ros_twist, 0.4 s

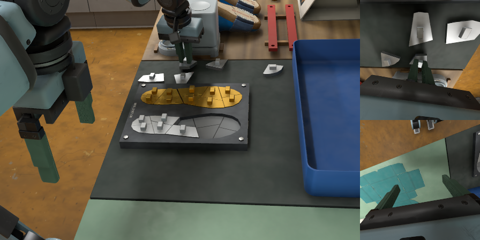R 424 -145 299, 0 0 -100, 0 100 0, 110. L 404 541 30, 2 18 -98, -99 12 0, 11. Base. Camera 715 -589 695, -23 77 -60, 97 23 -9

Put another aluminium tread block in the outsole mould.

right_twist: {linear: {x: 0.000, y: 0.000, z: 0.000}, angular: {x: 0.00, y: 0.00, z: 0.00}}
right_gripper: {position: 0.110}
left_twist: {linear: {x: 0.019, y: -0.063, z: 0.110}, angular: {x: 0.00, y: -0.01, z: -0.70}}
left_gripper: {position: 0.000}
cmd_vel: {linear: {x: 0.000, y: 0.000}, angular: {z: 0.000}}
